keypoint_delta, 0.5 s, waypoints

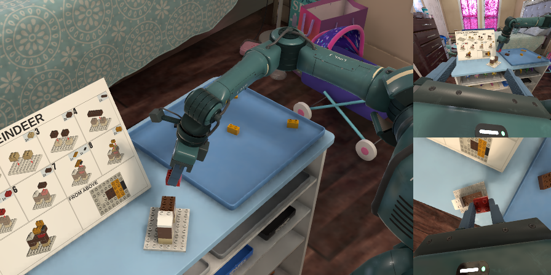R -56 902 930, -29 96 4, 13 0 99, 30. L 127 773 447, -61 7 79, 77 24 58, 110. Base. Camera 1039, 1 65 76, 100 -2 0

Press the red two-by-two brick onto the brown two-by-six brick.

R489519489504499523493500462 L500500500 B500500500
